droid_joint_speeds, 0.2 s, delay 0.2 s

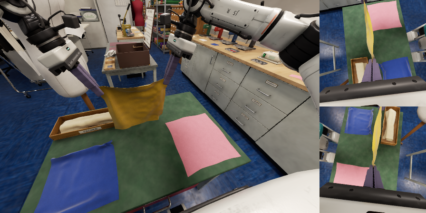R joints 110 38 -93 74 -62 91 -51, 535 -172 1063, 0 32 -95, 100 0 0, 2. L joints 117 28 -106 72 -52 82 132, 536 96 1061, -1 -33 -95, -100 1 0, 2. Torso joints 324. Base. Head -17 43. Camera 149 -24 1298, 70 -22 -68, -30 -95 0

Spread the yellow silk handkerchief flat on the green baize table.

[-0.08, 0.23, -0.02, 0.45, -0.07, -0.18, 0.17, 1.00, -0.01, 0.20, -0.06, 0.49, -0.10, -0.24, 0.20, 1.00, 0.000, 0.000, 0.000, 0.00, 0.00, 0.00]
